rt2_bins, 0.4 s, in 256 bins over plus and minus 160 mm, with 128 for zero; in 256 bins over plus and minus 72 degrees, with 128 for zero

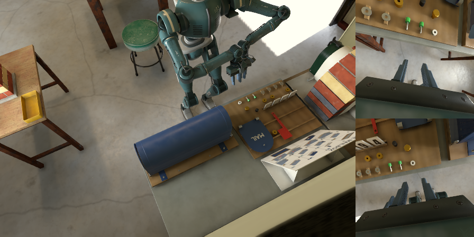R 425 46 909, 29 0 -96, 0 -100 1, 36. L 361 138 825, 46 -22 -86, -12 -97 19, 36. Base. Camera 1074 -567 2023, -46 14 -87, 44 90 -9

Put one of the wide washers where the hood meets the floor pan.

0 128 129 128 128 128 128 172 157 166 134 142 152 136 172 128 128 128
